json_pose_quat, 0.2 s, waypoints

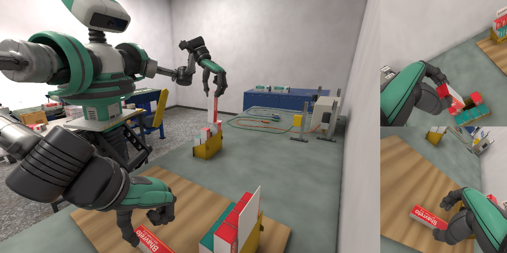R 432 -456 86, 1 0 -100, 42 91 1, 48, tips 15 16 124, 24 78 125, 7 79 125, -10 40 66, -22 39 59. L 479 25 256, -3 -19 -98, -94 35 -4, 23, tips 15 -27 124, 23 -65 125, 6 -65 125, -10 -43 56, -22 -42 51. Base. Camera 590 -684 376, -27 90 -33, 96 27 -5
{"right": {"position": [0.432, -0.456, 0.086], "rotation": [0.006, 0.217, 0.976, 0.002], "gripper": 0.048, "thumb": [0.015, 0.016, 0.124], "index": [0.024, 0.078, 0.125], "middle": [0.007, 0.079, 0.125], "ring": [-0.010, 0.040, 0.066], "little": [-0.022, 0.039, 0.059]}, "left": {"position": [0.479, 0.025, 0.256], "rotation": [0.067, 0.565, -0.819, 0.069], "gripper": 0.023, "thumb": [0.015, -0.027, 0.124], "index": [0.023, -0.065, 0.125], "middle": [0.006, -0.065, 0.125], "ring": [-0.010, -0.043, 0.056], "little": [-0.022, -0.042, 0.051]}, "base": [0.000, 0.000, 0.000]}

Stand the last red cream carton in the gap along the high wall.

{"right": {"position": [0.433, -0.454, 0.066], "gripper": 0.047, "thumb": [0.014, 0.016, 0.124], "ring": [-0.010, 0.041, 0.066]}, "left": {"position": [0.474, 0.022, 0.246], "rotation": [0.027, 0.573, -0.815, 0.082], "gripper": 0.009, "thumb": [0.016, -0.037, 0.121], "index": [0.023, -0.061, 0.124], "middle": [0.006, -0.061, 0.124], "little": [-0.021, -0.041, 0.052]}}
